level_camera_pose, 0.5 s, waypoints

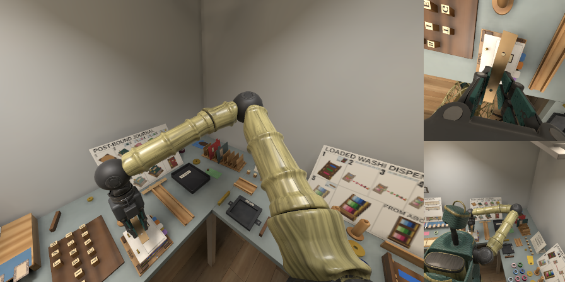R -262 509 283, 6 100 -6, 71 1 71, 23. Base. Head -29 30. Camera 636, 0 50 87, 100 0 0
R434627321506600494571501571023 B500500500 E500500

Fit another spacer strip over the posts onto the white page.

R435632319505600495565501576019
